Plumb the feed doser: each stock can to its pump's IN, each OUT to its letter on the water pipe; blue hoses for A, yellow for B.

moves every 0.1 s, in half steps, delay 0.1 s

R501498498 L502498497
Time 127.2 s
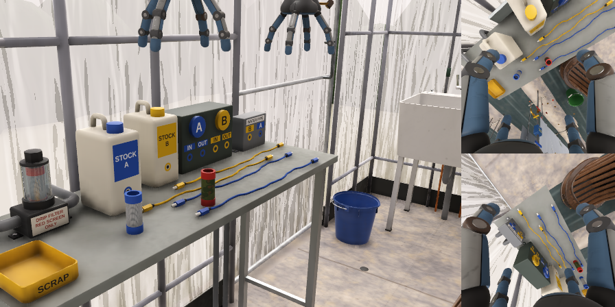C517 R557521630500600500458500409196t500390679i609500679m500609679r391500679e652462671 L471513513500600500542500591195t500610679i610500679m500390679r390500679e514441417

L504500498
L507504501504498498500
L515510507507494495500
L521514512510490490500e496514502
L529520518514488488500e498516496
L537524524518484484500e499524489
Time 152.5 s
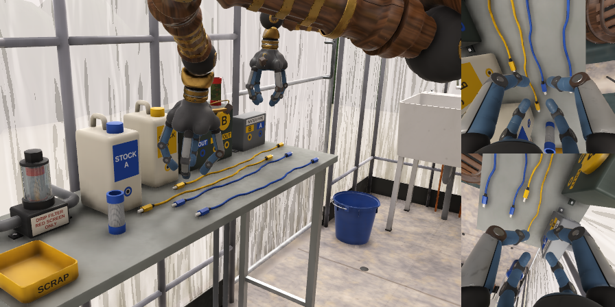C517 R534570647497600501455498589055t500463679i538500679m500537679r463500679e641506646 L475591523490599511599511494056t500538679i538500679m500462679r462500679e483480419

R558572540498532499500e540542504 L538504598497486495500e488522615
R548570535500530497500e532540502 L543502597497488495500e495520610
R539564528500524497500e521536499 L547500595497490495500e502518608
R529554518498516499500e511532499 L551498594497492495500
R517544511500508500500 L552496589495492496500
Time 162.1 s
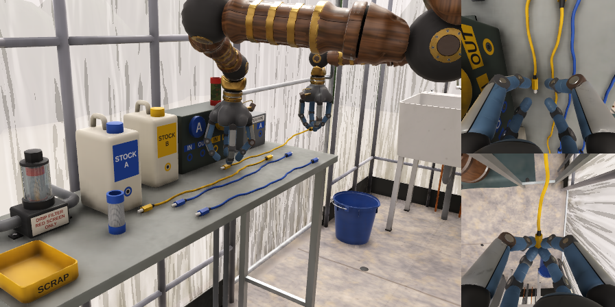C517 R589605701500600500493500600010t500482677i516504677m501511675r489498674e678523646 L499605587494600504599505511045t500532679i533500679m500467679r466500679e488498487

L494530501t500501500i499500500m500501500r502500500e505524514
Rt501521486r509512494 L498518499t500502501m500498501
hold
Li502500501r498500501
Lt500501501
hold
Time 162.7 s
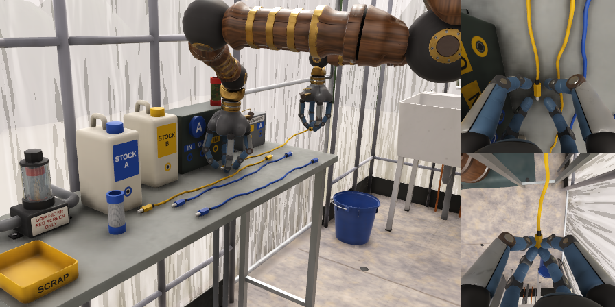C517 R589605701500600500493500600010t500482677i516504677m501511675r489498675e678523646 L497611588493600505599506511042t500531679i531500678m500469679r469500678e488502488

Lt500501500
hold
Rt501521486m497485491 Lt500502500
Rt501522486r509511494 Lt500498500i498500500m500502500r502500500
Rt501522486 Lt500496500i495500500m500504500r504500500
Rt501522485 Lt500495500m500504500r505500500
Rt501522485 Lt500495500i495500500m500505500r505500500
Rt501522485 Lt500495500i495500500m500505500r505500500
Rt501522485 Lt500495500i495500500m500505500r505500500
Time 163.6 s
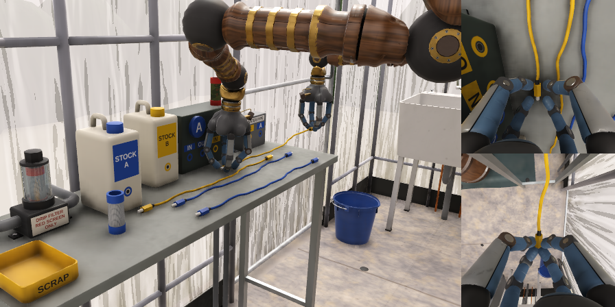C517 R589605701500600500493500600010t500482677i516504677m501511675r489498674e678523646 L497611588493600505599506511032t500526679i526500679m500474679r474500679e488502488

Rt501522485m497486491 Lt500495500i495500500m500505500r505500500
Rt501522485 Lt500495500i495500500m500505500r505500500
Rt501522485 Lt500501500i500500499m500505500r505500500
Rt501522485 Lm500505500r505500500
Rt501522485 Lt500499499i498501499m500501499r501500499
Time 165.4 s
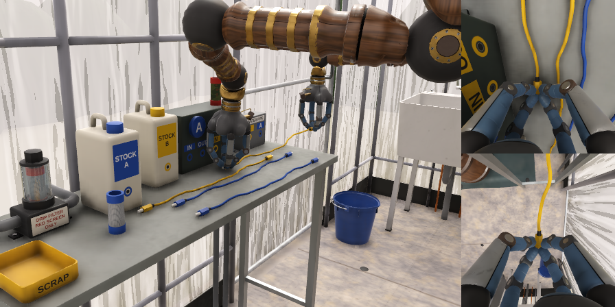C517 R589605701500600500493500600010t500482677i516504677m501512675r489499674e678523646 L497610588493600505599506511007t500515676i515496676m501488675r489501675e488502488

Rt501522485 L508472493
Rt501522485 L505476494
Rt501522485 Li477510484m497518488r517494489
Rt501522485
Rt501522485 Li476511483
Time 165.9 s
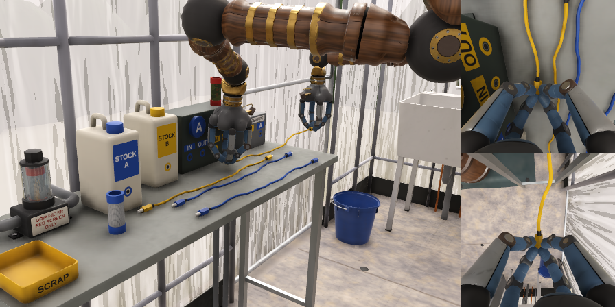C517 R589605701500600500493500600010t500482677i516504677m501512675r489499674e678523646 L498606587493600505599506511007t500515676i515496676m501488675r489501675e488499487

Rt501522485m497487492
Rt501522485
Rt501522485
R502494497t501522485 L501496496i476512483m496518488r516493489
R505476491t501522485 L506478489500500497500
R509454482t501522485e509476502 L510454480497500495500i476513482r516492489
R513436464499498502500t501522485e521466499 L514434463495498493500e496464482
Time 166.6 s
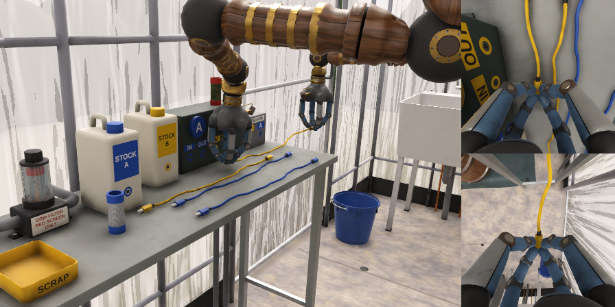C517 R589603701500600500493500600010t500482677i516504677m501512675r489499674e679523646 L499605587494600505599505511007t500515676i515497677m501488675r489501675e488499486

R515430448t502522485 L518428445495498491500e490460467
R513444429500498500500t502522485 L512442423495500493500e483466444
R506464411498496499500t502522485 L507464407497500495500t500484490i475514481m495517488r516492489e480474431
R499482400t502522485 L503482396e480476421
R497490401498498499500t502522485 L501488394e483478415
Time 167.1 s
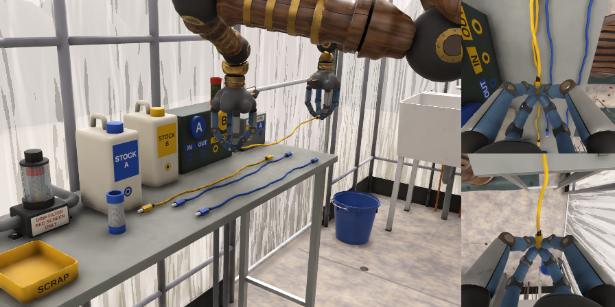C517 R592589685499600501490499600010t500482677i516504677m501512675r489499674e689515644 L502590570499600501599501512007t500515676i515497677m501488675r489501675e484488471

R492494400t502522485 L497492394e487482416
R488492399497498500500t502522485 L491492394i475515481m494517489r516491490e491480411
R479494400497496500500t502522485 L481492394
R468496404t502522485 L471494398
R456498407498496499500t502522485e457506512 L460496402e502490410
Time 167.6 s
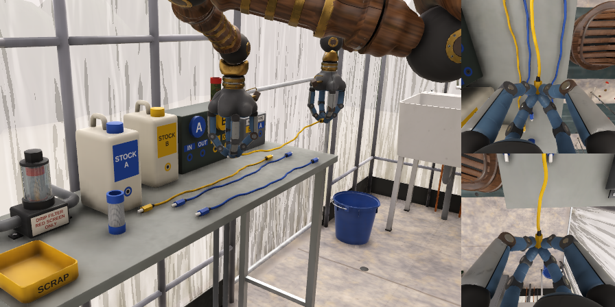C517 R590587659500600501488499599010t500482677i516504677m501512675r489499674e694515643 L501587542499600501599500512007t500515676i515497677m501488675r489501675e481481445

R446500410t502522485e445502512 L452498406e507490414
R441498413t502522485e436506513 L446500410e508496415
R440498415t502522485m496487493e429508513 L441500413i474515480m493517489r515490489e511498417
R437498415t502522485e423506511 L438498413e515500423
R437498415t502522485e419506510 L437498415e517502427
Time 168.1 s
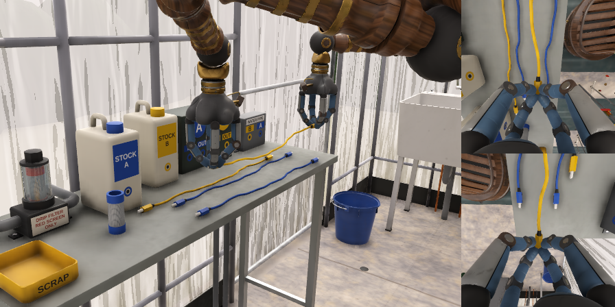C517 R576587635500600500487500599010t500482677i516504677m501512675r489499674e679516646 L487587517500600501599500512007t500515676i515497677m501488675r489500675e483478420

R437498415t502522485e417506506 L437500415e519502431
R439498416t502522485e415508502 L439500416e521502435
R439498416t502522485e412508499 L437498418e520504439
R439498416t502522486e408506494 L439498416e522506443
R439498419t502522486e408504491 L439498416m492517489r515489490e522506446
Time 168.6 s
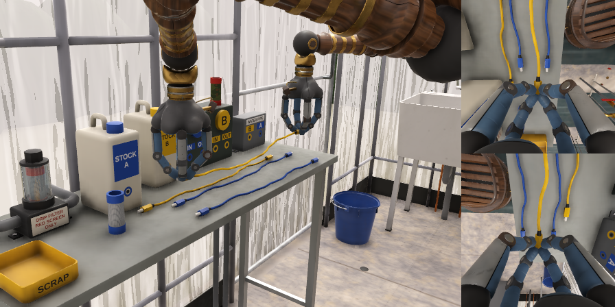C517 R558587612500600500487500599010t500482677i516504677m501512675r489499674e656517647 L470587495500600501599499512007t500515676i515497677m501488675r489500675e490478399

R439498419t502522485e407506486 L440498417e522508449
R440498417t502522485e406506480 L440498417e520512455
R440498417t502522485e406506477 L440498417e519510459
R440498417t502522486i474483481e405506472 L440498417e517510465
R440500417t502522486e408506466 L440500417e516512470
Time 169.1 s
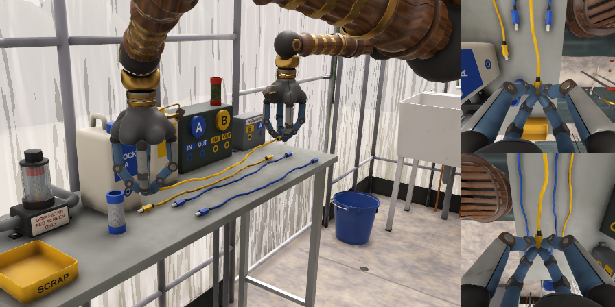C517 R541587589501600500487500599010t500482677i516504677m501512675r489499674e630517643 L453587472501600501599499512007t500515676i515497677m501488675r489500675e497479383

R440508420t502522485e410510462 L440508420e512522471
R444520426t502522485e417516460 L442518424e506528479
R460546444t502522485e442528467 L458544444e497536490
R479570466t502522486r508511495e467542477 L478570467e487550500
R493576487t502522486m496488493e488546486 L493574489t501484490m491517490r515488490e484550508
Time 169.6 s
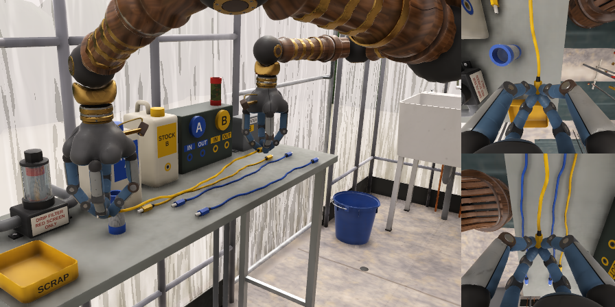C517 R526592569501600500487500599010t500482677i516504677m501512675r489499674e608520633 L437593451501600501599499512007t500515676i515497677m501488675r489500675e500485375

R500570500t502522485e501540493 L501566498e486540512
R504554501t502522485 L504550501e487538510
R504538501t502522485 L504536501e490528510
R503520500t502522486 L503520500e492520507
Rt502522486 L503506500e495508506
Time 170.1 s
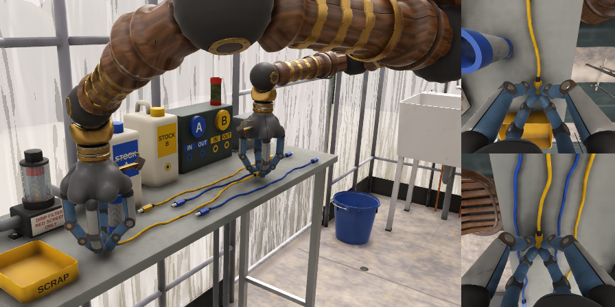C517 R524609567501600500487500599010t500482677i516504677m501512675r489499675e606530630 L436610449501600500599499512007t500515676i515497677m501488676r489500676e498495376

Rt502522485 Le495504506
Rt502522485 Lt501486492i477514484m490514491r514490491
Rt502522485 Lt501484490i475514481m490517489r516490489
Rt502522486 Lt501486491i477514483m490514490r514490490
R503500502t502522486 Lt501484490i475515481m490517489r517490489
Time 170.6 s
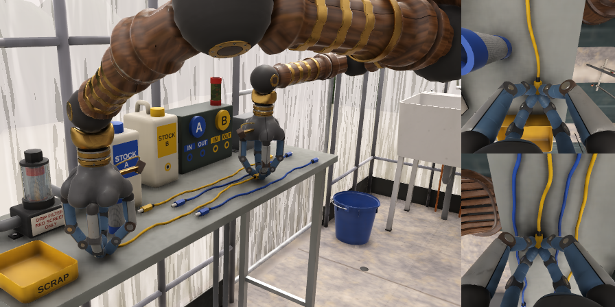C517 R524610567500600500487500599010t500482677i516504677m501512675r489499675e607530630 L436611449500600501599500512007t500514676i515497676m501488676r489500676e498496376

R505500504t502522485
Rt502522485
Rt502522485
Rt502522485
Rt502522485
Rt502522486 L503498500
Rt502522486
Rt502522485
Rt502522485
Rt501516490i481487487m498491495r506505496 Lt501489493i481510487m493512492r512493492
Rt500505498i494496497m499497499r502502499 Lt500497498i494504497m498504498r503498498
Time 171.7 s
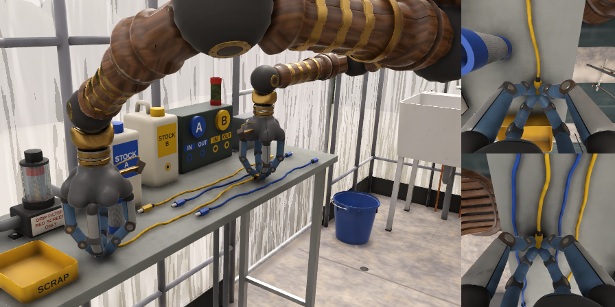C517 R524610567500600500487500599010t500482677i516504677m501512675r489499675e607530631 L436611449500600501599500512007t500514676i515497676m501487676r489500676e498496376

Rt500499500i501500500m500501500r499500500 Lt500501500i501500500m500499500r499500500
Rt500499500i501500500m500501500r498501500 Lt500501500i502500500m500499500r498500500
Rt500499499i501499499m500502499r498501500 Lt500502500i502500500m500498500r498500500
Rt500498499i501499499m499503500r497501500 Lt500502500i503501500m500497500r497500500
Rt500494500i507498500m499511501r490501502 Lt500507501i508502501m499490501r490500501
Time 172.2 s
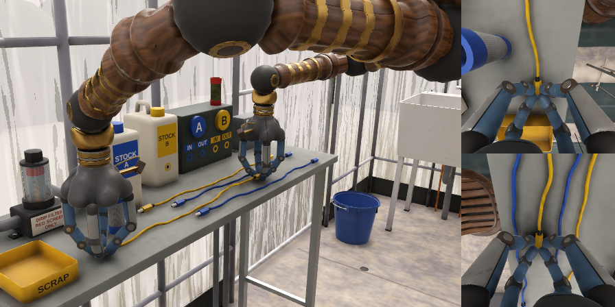C517 R524610567500600500487500599015t500479677i519505677m502514675r487498674e607530631 L436611449500600501599500512012t500517676i517496676m501486676r487500676e498496376

Rt500488500i513496501m499516502r482501503 Lt500516502i515503502m499484502r485500502
Rt500490501m499514502r485501503 Lt500516502i513503502r486500503
Rt500496501i507497501m499509502r491501502 Lt500507501i507502501r490500502
Rt500500501r496501502 Lt500500501m500496501
Rm500502501
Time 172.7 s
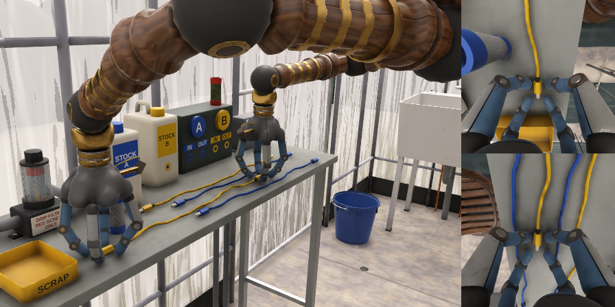C517 R524610567500600500487500599043t500468678i531501678m500530678r470500678e607530631 L436611449500600500599500512043t500533678i531500678m500470678r470500678e498496376

Ri500500501
Ri500500501
L502494501
L503482500
R503496500 L503470500
R503484500 L503456500
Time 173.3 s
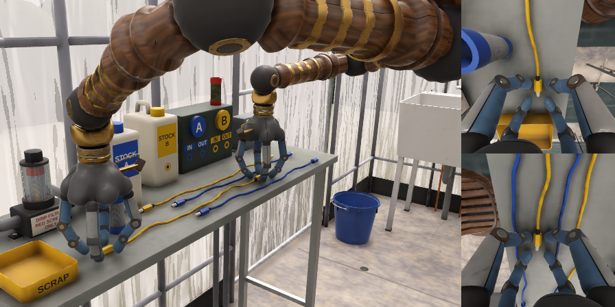C517 R524610567500600500487500599043t500468679i532500679m500531678r469500679e607530631 L436608449500600500599500512043t500531679i531500678m500469678r469500678e498495376

R503472500 L504450501
R503460500 L504446501e503472502
R505452504 L506446505e502466507
R512454520502498501500 L522454517502506504500
R523466539 L540464534507512508500
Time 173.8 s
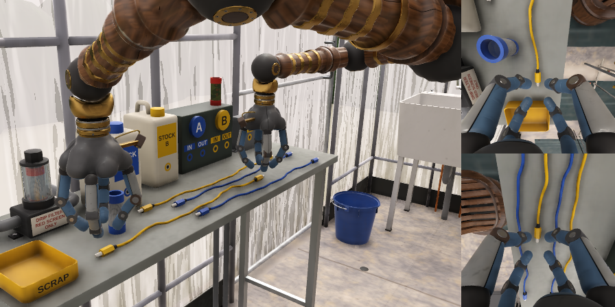C517 R525601568500600500486500599044t500468679i532500679m500531678r469500679e607526631 L437595450499600501599500512043t500531679i531500678m500469678r469500678e500487375

R535480563499498502500e553486529 L560472550511520511500
R544492580499496502500e568488533 L574478561515524514500
R545496589e572492531 L578482569518526516500
R545496589e569494526 L577488570519526515500
R545494589e568492523 L574492571520526513500
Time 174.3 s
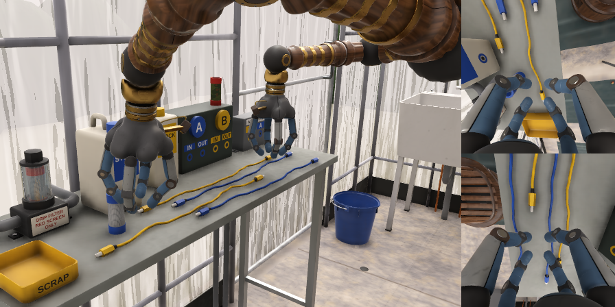C517 R534597588498600500484500599043t500468679i532500679m500531678r469500679e623522640 L454589466488598514599513492043t500531679i531500678m500469678r469500678e506482369

R544490590e566492519 L573494572520526513500
R544486590501500498500e568490517 L572496574520526510500
R543482587e564486515 L570496576521526509500
R543482585e561484513 L566498577523528510500
R542484579e552490508 L562500579523528510500
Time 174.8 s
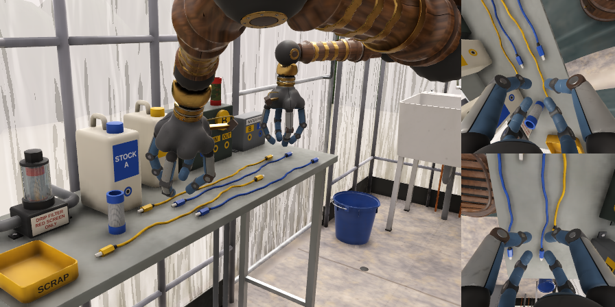C517 R546594612499600500484500599043t500468679i532500679m500531678r469500679e643519646 L472588487483592535592527472043t500531679i531500678m500469678r469500678e507488366

R537492570e546492506 L560502583522526507500
R531500557500498500500 L557502586523526506500
R520512539 L555502586523526506500e475560526
R513520523 L551504584522526504500e473556532
R505516509e498508499 L549506587523526503500e470558538
